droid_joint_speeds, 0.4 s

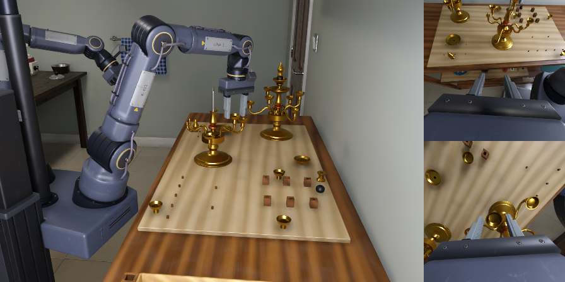R joints 13 9 -18 80 -12 82 99, 384 -470 205, 1 4 -100, -78 63 2, 50. L joints -3 22 33 98 7 47 124, 418 -67 229, 7 -68 -73, -99 -10 0, 42. Torso joints 503. Base. Camera -794 -830 581, 87 33 -36, 35 -94 0

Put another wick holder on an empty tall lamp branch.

[0.05, -0.10, -0.06, -0.02, -0.01, 0.07, 0.03, 0.54, 0.00, 0.00, 0.00, 0.00, 0.00, 0.00, 0.00, 0.62, 0.000, 0.000, 0.000, 0.000]
